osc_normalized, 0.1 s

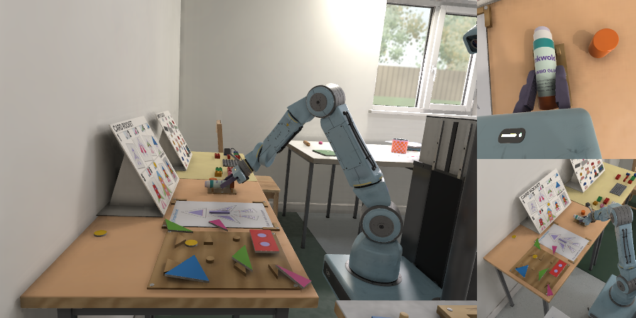R 545 -287 28, 79 2 -61, 3 -100 0, 29. Base. Camera 571 870 349, -7 -98 -19, -100 6 6

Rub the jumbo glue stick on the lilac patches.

[0.002, 0.002, -0.017, 0.000, 0.000, 0.000, 1.00, 0.000, 0.000, 0.000]
